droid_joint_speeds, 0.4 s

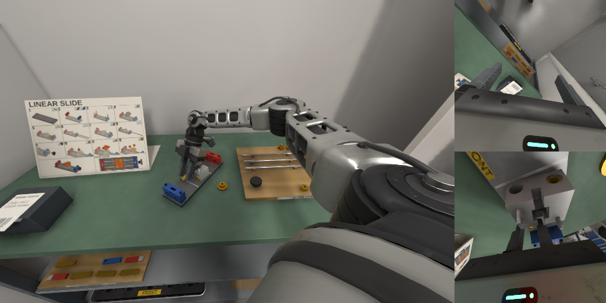R joints 85 46 -99 71 -59 72 96, 513 -222 40, -10 48 -87, -98 -19 0, 27. L joints -35 134 52 96 125 -93 38, 420 262 301, 0 0 -100, 0 100 0, 110. Torso joints 436. Base. Head -43 36. Camera 104 -60 444, 59 -55 -59, -68 -73 0

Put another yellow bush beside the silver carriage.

[0.24, -0.10, -0.23, 0.32, -0.47, -0.08, 0.54, 0.73, 0.00, 0.00, 0.00, 0.00, 0.00, 0.00, 0.00, 0.00, 0.000, 0.000, 0.000, 0.000, 0.00, 0.00]
